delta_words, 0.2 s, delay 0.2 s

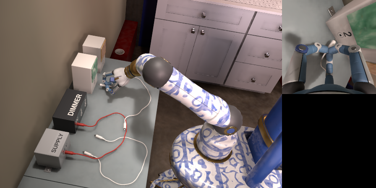R -77 875 936, -69 71 13, -17 -34 93, 1, tips 0 -10 133, 5 3 130, -8 6 133. Base. Camera 904, 8 70 71, 99 -11 0

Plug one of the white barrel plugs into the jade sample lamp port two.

R left 16 up 4 away 2 tipaway 1 cw 3 tipleft 1 close 1t500506496i495497497m508494493 B500500500
